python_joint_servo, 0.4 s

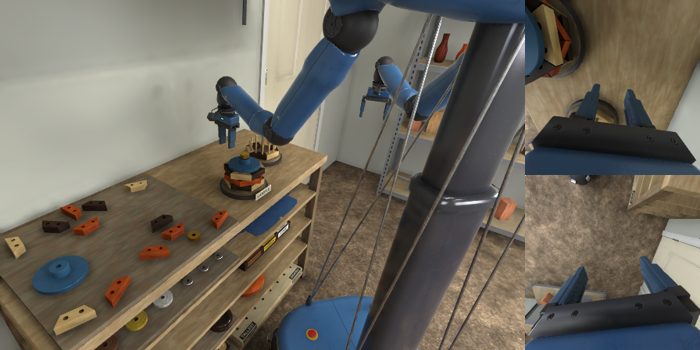R joints 5 37 75 0 -112 23, 636 -260 175, 0 0 -100, 46 89 0, 94. L joints 24 27 80 0 -107 -80, 547 426 107, 0 0 -100, 83 56 0, 45. Torso joints 714. Base. Camera -589 555 613, 84 -21 -49, -21 -98 5
right.servo_j([0.080, 0.653, 1.307, 0.000, -1.958, 0.400])
right.gripper.move(0.094)
left.servo_j([0.424, 0.470, 1.403, 0.002, -1.873, -1.405])
left.gripper.move(0.045)
torso.move(0.714)
base.move(0.000, 0.000, 0.000)

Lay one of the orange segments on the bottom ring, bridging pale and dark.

left.servo_j([0.637, 0.368, 1.550, 0.000, -1.916, -1.607])
